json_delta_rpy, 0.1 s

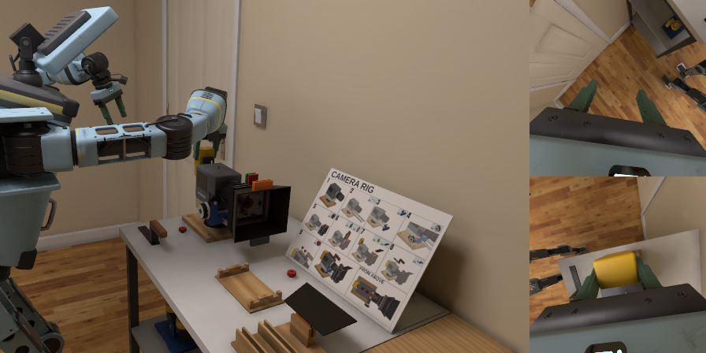R 592 -8 1092, 0 29 -96, 100 0 -1, 58. L 387 333 1170, 33 -1 -94, -78 -57 -27, 70. Base. Camera -50 -1344 1474, 53 79 -29, 84 -54 6

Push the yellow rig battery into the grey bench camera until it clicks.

{"right": {"position": {"x": 0.1, "y": -0.2, "z": -13.0}, "grip": 0.43}}
